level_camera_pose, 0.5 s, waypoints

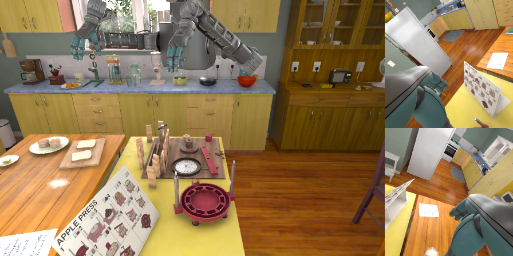R -457 167 1094, 0 100 0, -40 0 -92, 96, tips 15 -12 123, 21 106 124, 4 106 125, -13 107 122. L -59 182 929, 0 100 0, 40 0 92, 96, tips 15 12 123, 21 -106 124, 4 -106 125, -13 -107 122. Base. Camera 1692, 0 44 90, 100 0 0
R386542523500600500460500408096t500500500i500500500m500500500r500500500 L485546482500600500540500592096t500500500i500500500m500500500r500500500 B500500500

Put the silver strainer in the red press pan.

L485545482500600500540500592096 B517507357
